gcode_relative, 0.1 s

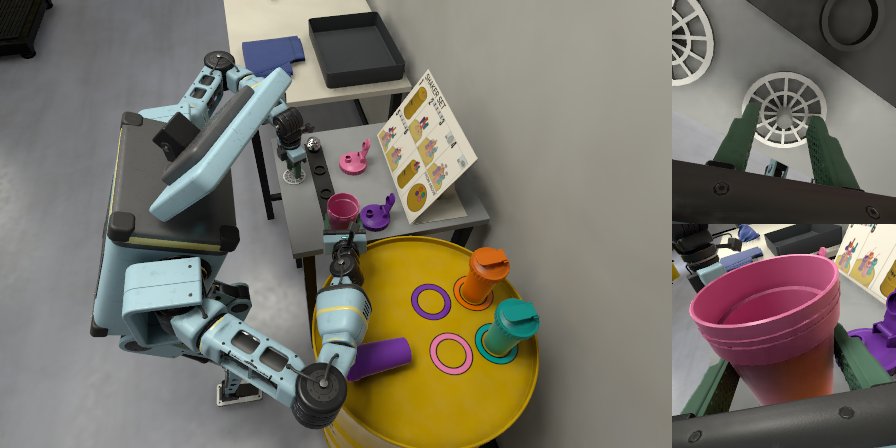R 467 -1 137, 17 96 -22, 98 -18 -1, 74. L 371 311 29, 1 -1 -100, 34 -94 1, 42. Base. Camera 289 -697 1078, 13 58 -80, 98 -21 1

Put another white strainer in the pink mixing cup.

T1 G91 G1 X0.0 Y0.0 Z0.0 A0.0 B0.0 C0.0 S64.0
T2 G91 G1 X0.2 Y-0.4 Z-3.4 A0.0 B0.0 C0.0 S2.0
